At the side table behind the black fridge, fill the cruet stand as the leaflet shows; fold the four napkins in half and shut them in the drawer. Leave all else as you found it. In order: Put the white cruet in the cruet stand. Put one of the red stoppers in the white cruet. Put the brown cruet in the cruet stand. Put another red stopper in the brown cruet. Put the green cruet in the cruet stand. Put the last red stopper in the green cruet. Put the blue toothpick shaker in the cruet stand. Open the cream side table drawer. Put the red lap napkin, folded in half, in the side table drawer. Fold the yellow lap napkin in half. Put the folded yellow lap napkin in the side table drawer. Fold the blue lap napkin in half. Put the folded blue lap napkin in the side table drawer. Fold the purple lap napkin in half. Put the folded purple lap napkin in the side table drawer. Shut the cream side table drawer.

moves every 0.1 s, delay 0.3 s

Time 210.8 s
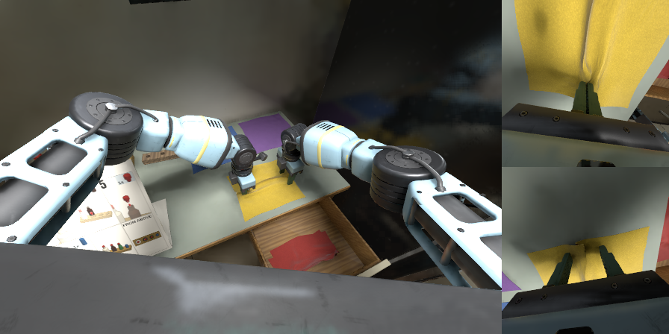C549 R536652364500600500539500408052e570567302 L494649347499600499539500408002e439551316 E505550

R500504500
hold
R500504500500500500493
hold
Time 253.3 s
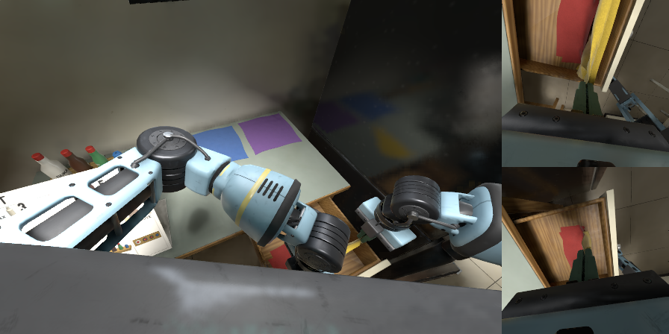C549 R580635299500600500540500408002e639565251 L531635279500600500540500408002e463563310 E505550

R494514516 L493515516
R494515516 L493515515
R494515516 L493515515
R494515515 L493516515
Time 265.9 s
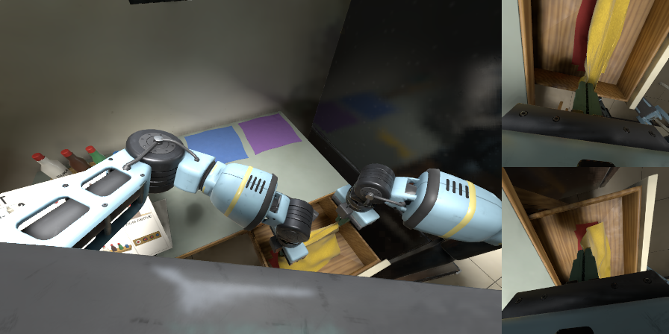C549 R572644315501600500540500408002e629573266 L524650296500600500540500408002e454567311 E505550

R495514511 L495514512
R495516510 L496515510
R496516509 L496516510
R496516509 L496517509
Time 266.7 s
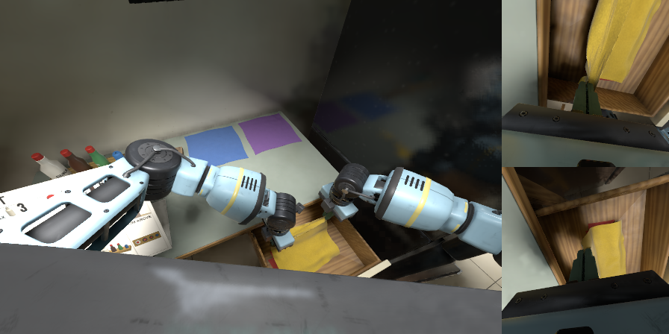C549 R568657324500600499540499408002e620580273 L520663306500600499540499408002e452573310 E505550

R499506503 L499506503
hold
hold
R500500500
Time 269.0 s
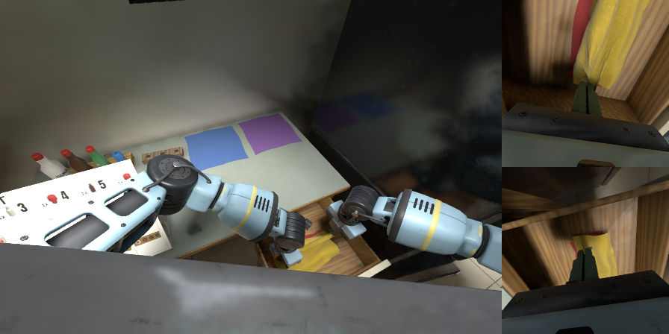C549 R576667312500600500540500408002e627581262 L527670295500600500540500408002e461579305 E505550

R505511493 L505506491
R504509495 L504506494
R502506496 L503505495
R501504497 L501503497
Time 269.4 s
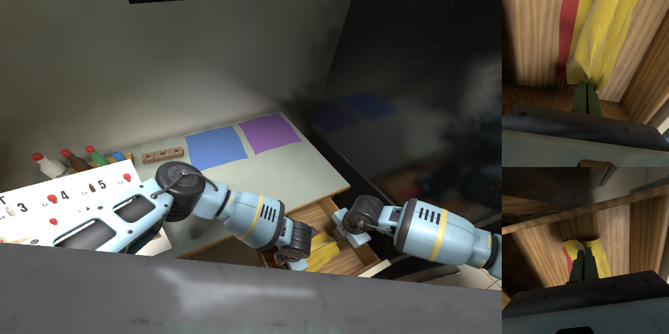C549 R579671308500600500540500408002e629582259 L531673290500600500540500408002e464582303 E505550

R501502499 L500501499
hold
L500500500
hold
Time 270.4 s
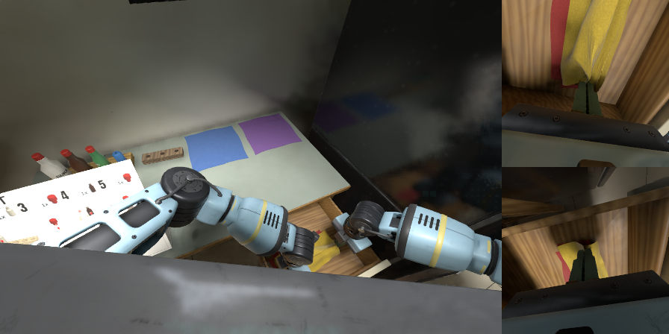C549 R580674306500600500540500408002e629583258 L532675289500600500540500408002e465583301 E505550

R499512501 L500511499
R500513501 L500512499
R500512500 L500511499
R500510500 L500510498e498511494
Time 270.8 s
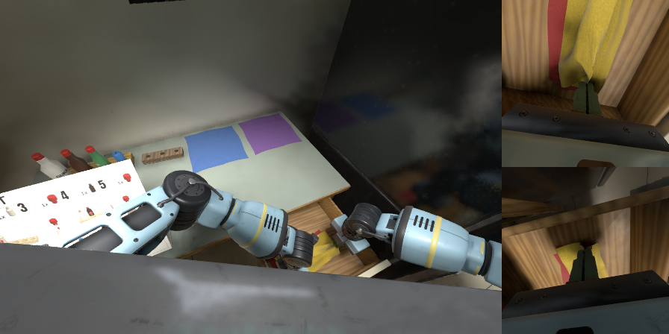C549 R580678306500600500540500408002e627585259 L532679288500600500540500408002e466586300 E505550

R500509500 L500508499e496512493
R500507500 L500506499
R500504501 L500504500
R500503500
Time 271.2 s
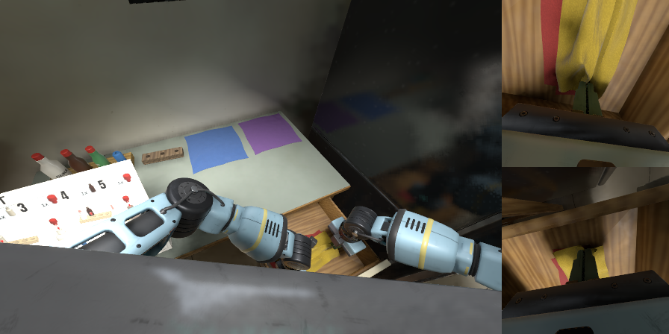C549 R580683306500600500540500408002e625587259 L532683287500600500540500408002e466590297 E505550

hold
hold
hold
R500500500499500500510 L499500500500500500510
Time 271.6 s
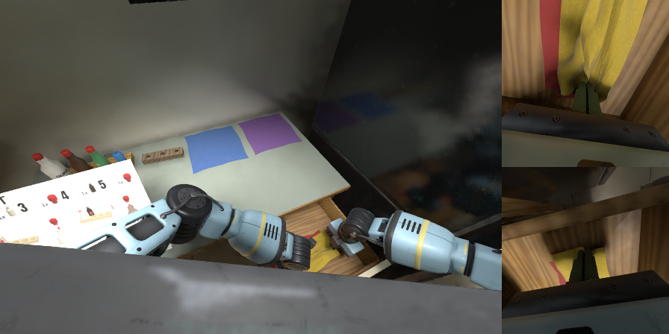C549 R580685307500600500540500408002e625588259 L532685287500600500540500408002e466591296 E505550

R500500500499500500507 L500500500500500500508
L500500500
L500500500500500500497
hold
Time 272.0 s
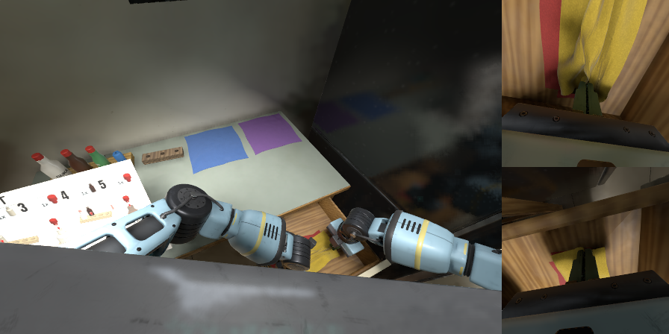C549 R580685307500600500540500408012e625588259 L531685287500600500540500408011e466591296 E505550

R500500500 L500500500500500500506
hold
hold
R500500500500500500509 L500500500500500500509
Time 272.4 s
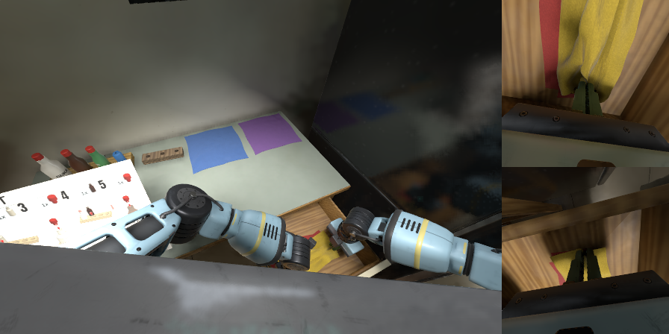C549 R580685307500600499540500408008e625588259 L532685287500600501540500408003e466591296 E505550

hold
hold
hold
R500500500500500500509 L500500500500500500509
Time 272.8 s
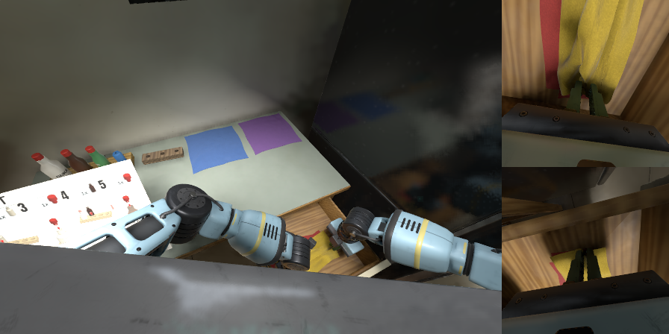C549 R580685307500600499540500408015e625588259 L532685287500600501540500408017e466591296 E505550

hold
R500500500500500500508 L500500500500500500508
hold
hold
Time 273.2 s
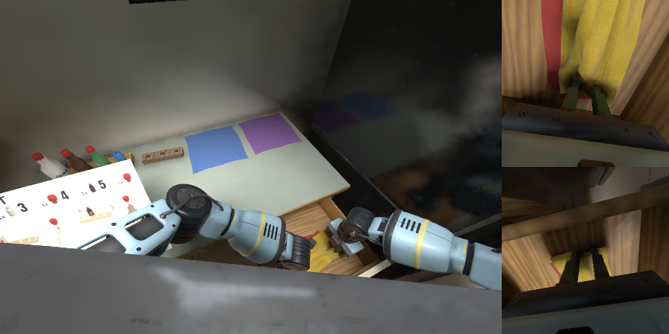C549 R580685307500600499540500408026e625588259 L532685287500600501540500408026e466591296 E505550

hold
R500499500 L500499500
R500495500 L500495500
R500489500 L500489500
R500483500 L500483500
R500478500 L500478500
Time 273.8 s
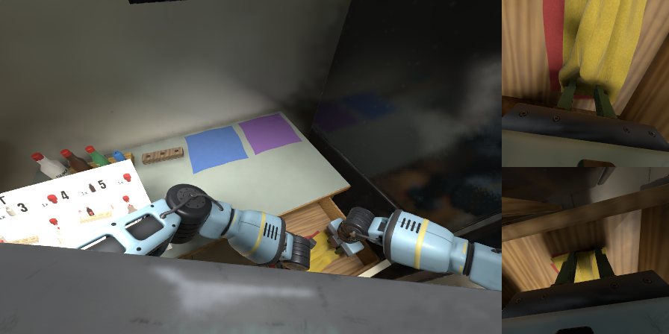C549 R580684307500600499540500408034e625587259 L531684287500600501540500408034e465590297 E505550

R500472500 L500473500
R500469500e510483499 L500469499e496482512
R500469500e510483500 L500469500e497481512
R500472500 L499472500e497484510
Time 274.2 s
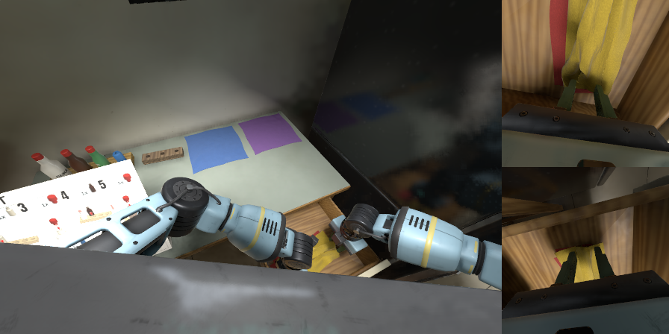C549 R580676307500600500540500408034e628583258 L532676287500600501540500408034e463586300 E505550

R500480500 L499480500
R500487500 L500487500
R500495500 L500495499
R500499500 L500498500
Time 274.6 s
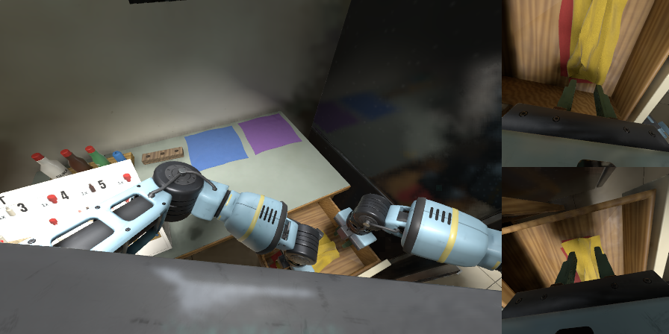C549 R580663306500600500540500408034e632577258 L531663287500600501540500408034e462579305 E505550

R500500500
hold
L500499501
R499498501 L498495503500499500500
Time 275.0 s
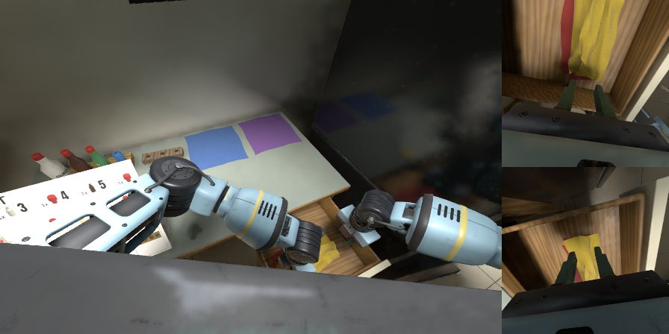C549 R580661306500600499540500408034e632576258 L531661287500600500540500408034e462578305 E505550

R497496503 L496490506500498500500
R495493506 L493483510500496500500
R493491507 L490476514500494500500
R491488509 L487469518499492500500
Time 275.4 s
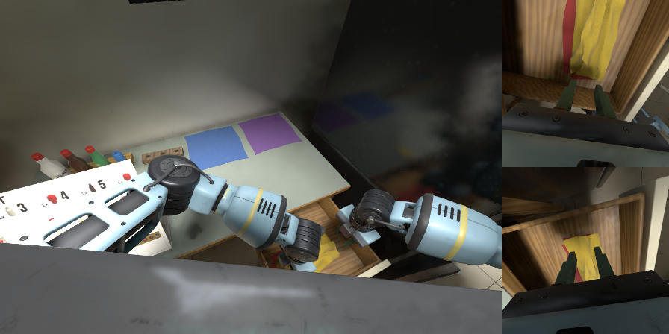C549 R579660307500600499540500408034e632576258 L531659288500600501541500409034e460577306 E505550

R490486510 L484467522499491500500e479478512
R490486511 L484472525501489500500
R489486511501499500500 L485479526503487499500
R490487511 L486486526504486498500
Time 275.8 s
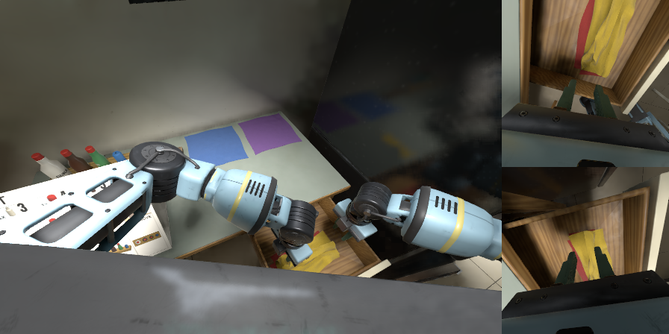C549 R576655311500600499540500408034e630575262 L525646296501600500552500414034e452569311 E505550

R490486512 L486490526505485498500
R490487513 L486494528506485498500
R491488513 L486495528506485498500
R491488514 L486496528506485498500
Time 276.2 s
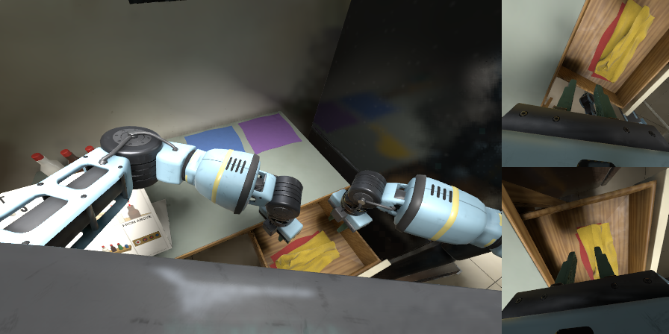C549 R571649316500600500541500409034e628575266 L519639308502600506569503427034e443565313 E505550

R491488514 L486495528506485497500e485494501
R491489515 L486495529506484497500e485494501
R492490516 L486495529506484498500e486496500
R492491516 L485496529506485498500e487497500
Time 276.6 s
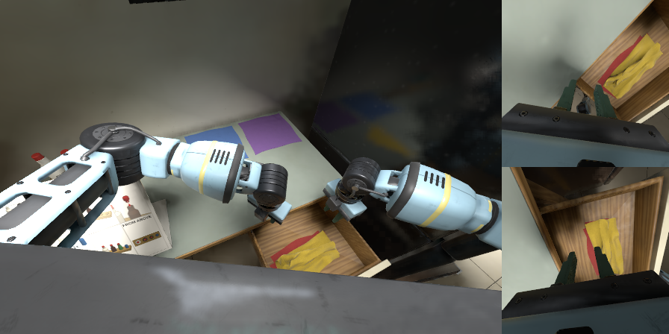C549 R567644322500600500541500409034e624574271 L512637320504599516583506445034e436563314 E505550

R492489516 L485495529506485497500
R492490516 L485495528505485497500
R492491517 L485495528505485498500
R493491517 L485495528506485498500
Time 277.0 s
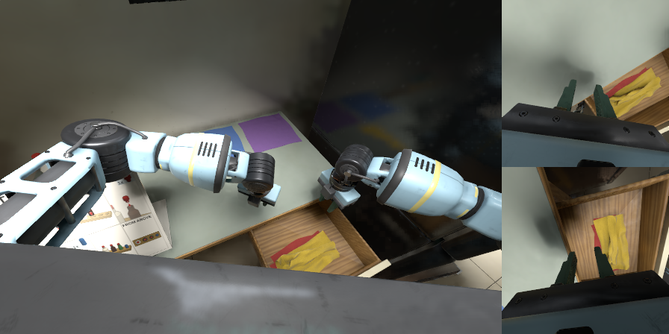C549 R564639329500600500541500409034e620573277 L506634333503597525594506467034e430561314 E505550

R494492517500500500503 L485496529506484497500
R494492518 L485497529506484497500e494498499
R494493519 L485498528506485498500
R494494519 L486498529506485498500
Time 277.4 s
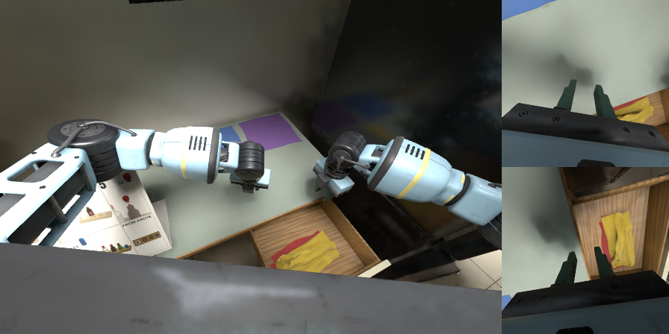C549 R560635336500600500541500409037e615572282 L499632345499594534599504490034e426561313 E505550

R494495519500500500503 L485502530506485498500
R495494519 L483505535506485500500
R496495519 L482509540506485501500e511504501
R496496520 L482513541505486502500e516506501
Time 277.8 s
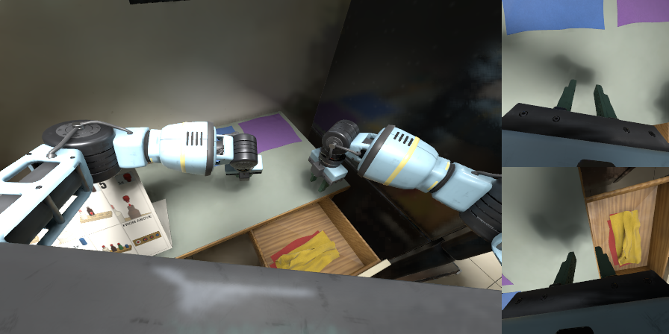C549 R558633345500600500541500409040e609570287 L492632358494591541599501514034e425562313 E505550

R496496520500500500504 L483515541505486502500e520509500
R496496520 L483517541506486502500e525511499
R496496519 L484516539506487502500
R496496517 L486514534505489502500
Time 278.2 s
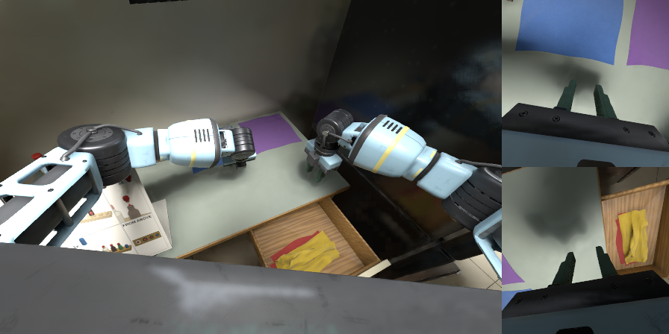C549 R556631353500600500541500409044e602569292 L484637376482587545593501536034e431565313 E505550

R497497513 L489512528504491502500
R498499509 L492509520503493501500
R499499506501500500503 L496505513502496501500
R499499503 L499502506
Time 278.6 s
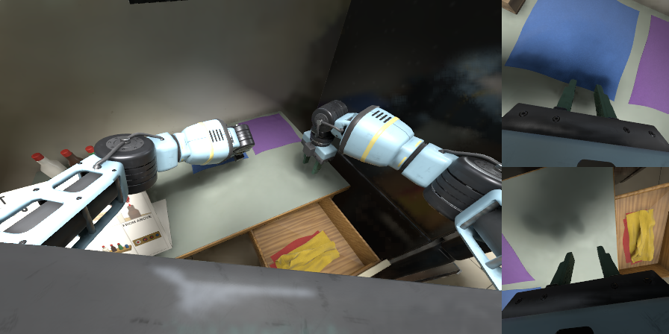C549 R554629361500600500541500409044e595567296 L477643391471583547586501552034e444570311 E505550

L500501501
L500500500
hold
hold
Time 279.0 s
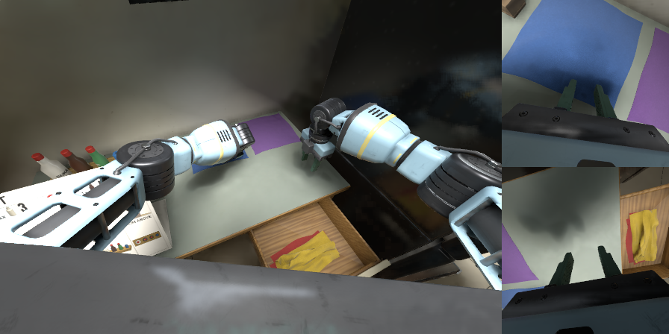C549 R554629362500600500541501409047e594567296 L476645394468582548584501555034e450572310 E505550

hold
L498508503500499499500
L497516505
L498513503501499500500
hold
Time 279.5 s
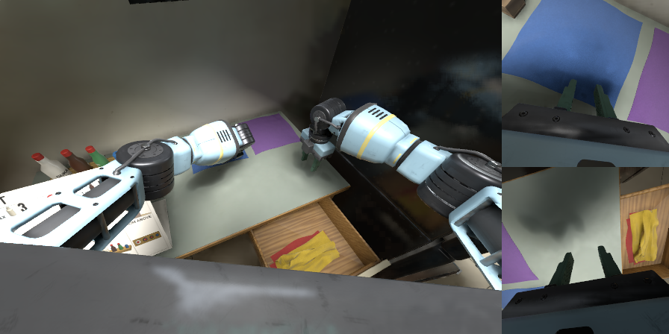C549 R554629362500600501541501409047e594567296 L475646395468582548583500555034e451573310 E505550

hold
hold
hold
L500502501
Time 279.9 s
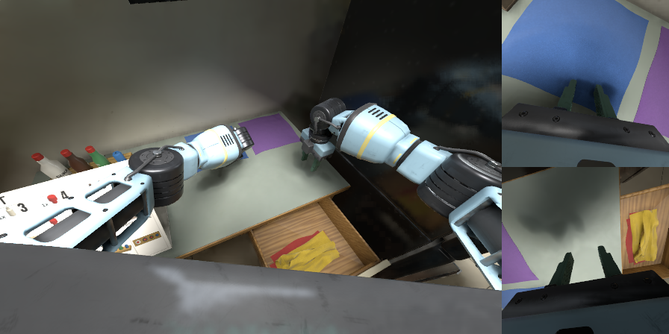C549 R554629362500600500541501409047e594567296 L475649395468582548583500556034e455575309 E505550

L500503501
L501504500
L500504499
L500505499
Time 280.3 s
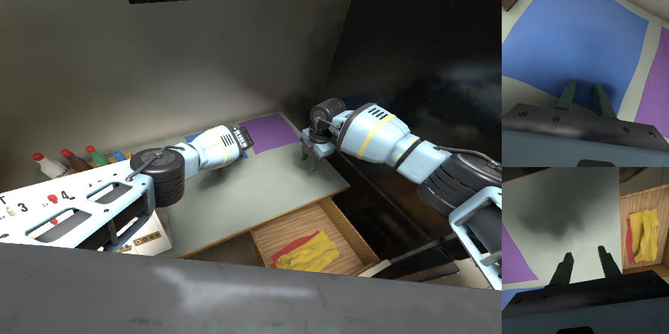C549 R554629362500600500541501409047e594567296 L475650396468582548583500556034e456575308 E505550

hold
hold
hold
hold
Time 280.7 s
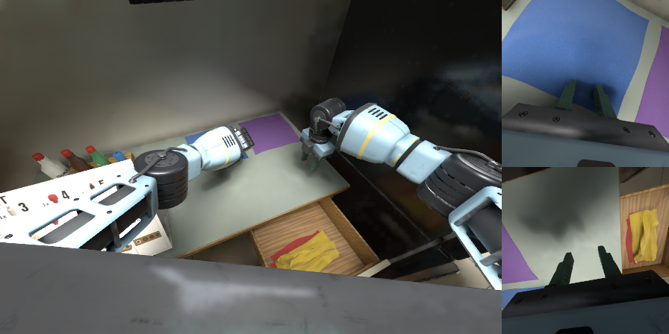C549 R554629362500600500541501409047e594567297 L475650396468581548583500556034e457575308 E505550

hold
hold
L500504499499500499497
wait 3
L500504500500500499496
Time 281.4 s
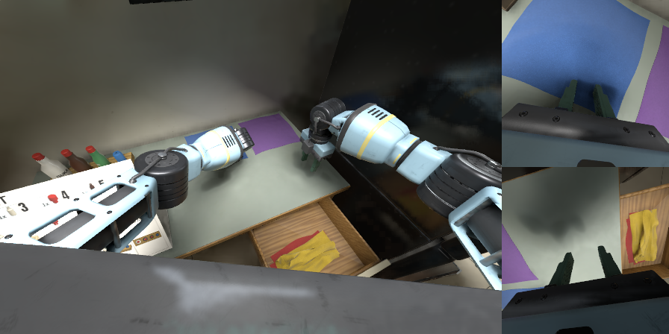C549 R554629362500600500541501409047e594567296 L475650396467582548583500556031e457575308 E505550

hold
L501503500500500499497
L501504500
L501504500500500499497
hold
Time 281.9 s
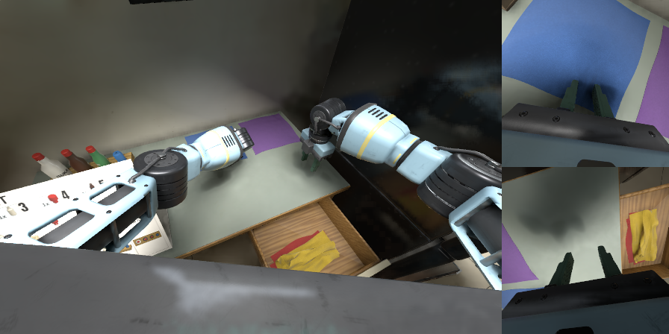C549 R554629362500600501541501409047e594567297 L474650396467582548583500556025e457575308 E505550

hold
hold
L501504500500501499495
hold
hold
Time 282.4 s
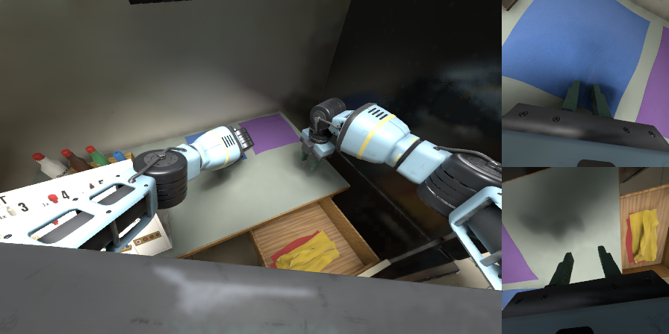C549 R554629362500600501541501409047e594567297 L474650396467582548583500556023e457575308 E505550

hold
L501504500499500499495
hold
hold
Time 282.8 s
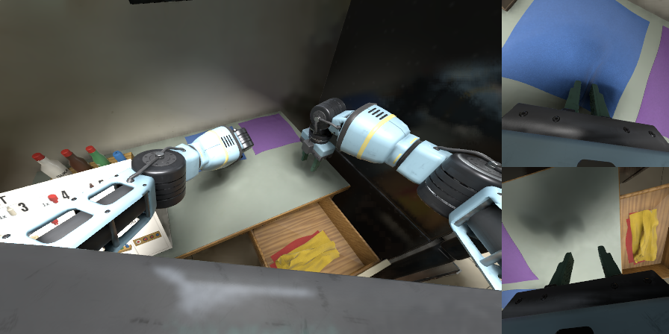C549 R554629362500600501541501409047e594567297 L474650396468581548583500556018e456575308 E505550

hold
L502504500500500500496
hold
L501505500500500499497
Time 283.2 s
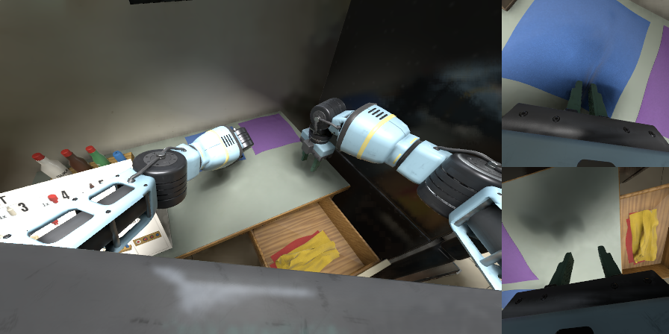C549 R554629362500600501541501409047e594567297 L474650396468582548583500556014e456575308 E505550

hold
L501504499
hold
L501504499500501500495
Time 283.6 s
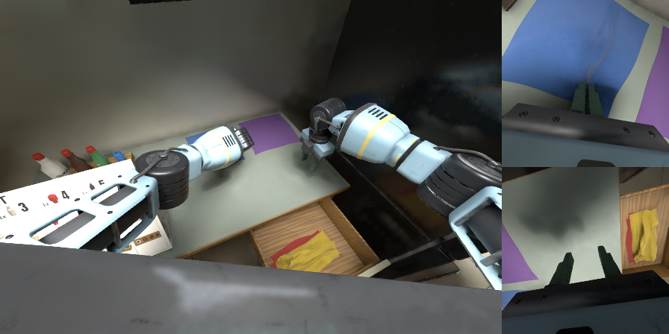C549 R554629362500600501541501409047e594567297 L474650396468582548583500556004e457575308 E505550

hold
L500505499499500499500
hold
L500504499
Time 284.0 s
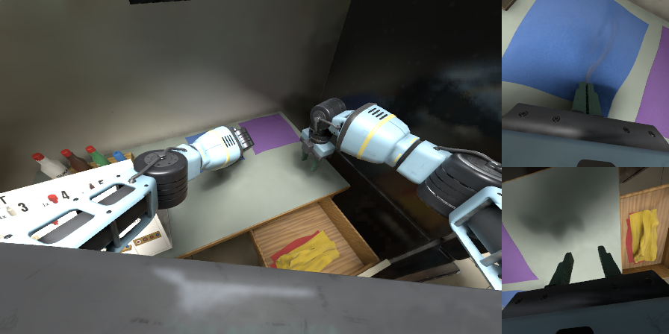C549 R554629362500600500541501409047e594567296 L475650396468581549583500556002e456575308 E505550

hold
hold
hold
hold
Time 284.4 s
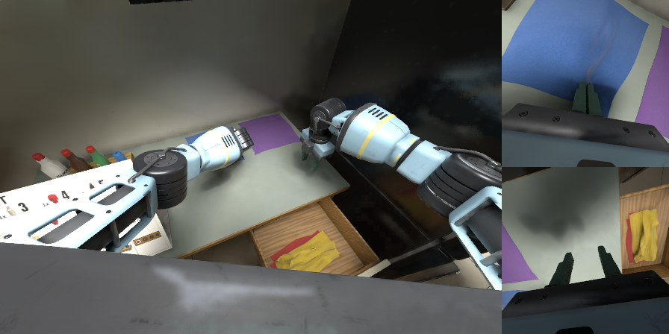C549 R554629362500600501541501409047e594567296 L475650396468582548583500556002e456575308 E505550

hold
L502504497
L503503494
L505501489
L508500484
L510499481499500500500
L511499480
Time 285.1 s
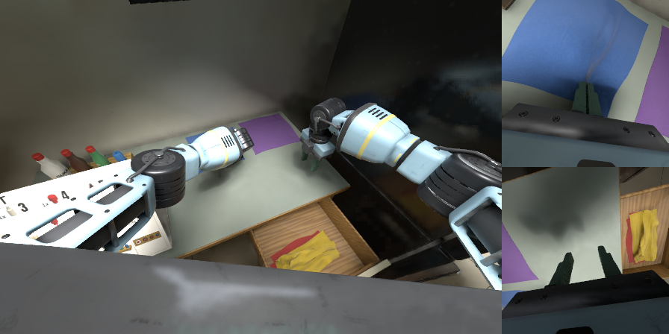C549 R554629362500600500541501409047e594567296 L475650394468582548583499556002e453575309 E505550

L512500480
L512501480
L513500480
L513500480
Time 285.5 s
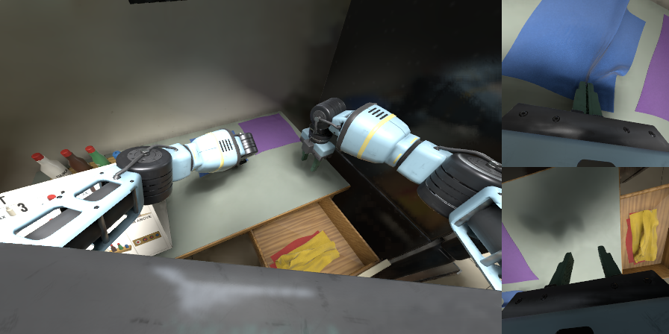C549 R554629362500600501541501409047e594567296 L480649386468582548583500556002e447575310 E505550

L513501480
L512501481e501499501
L512500480
L513500480
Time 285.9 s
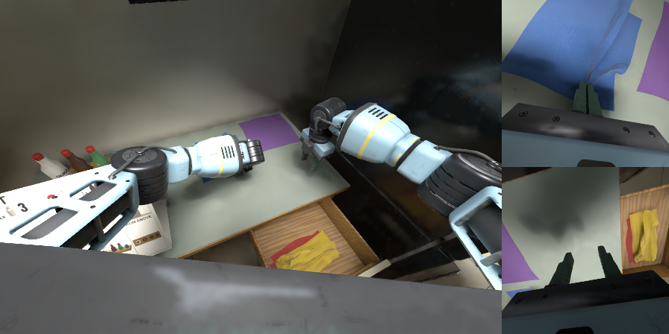C549 R554629362500600501541501409047e594567296 L486650378469582548583499556002e445575310 E505550

L513501480
L513501480
L513500481
L513500480
